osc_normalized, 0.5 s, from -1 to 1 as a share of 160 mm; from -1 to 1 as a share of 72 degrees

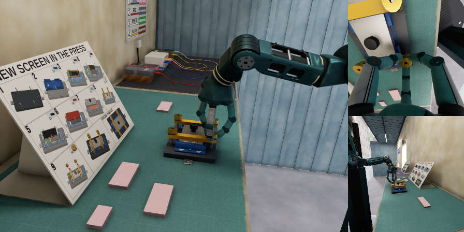R 210 327 64, -1 0 -100, -89 -45 1, 20, tips 0 -17 151, 15 9 151, -18 10 152. Base. Camera -486 620 408, 90 -23 -37, -23 -97 5

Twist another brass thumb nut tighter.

[0.004, 0.000, -0.001, 0.005, -0.002, -0.608, 0.76, 0.000, 0.052, -0.046, -0.061, -0.037, -0.074, 0.058, -0.032, -0.076, 0.000, 0.000, 0.000]
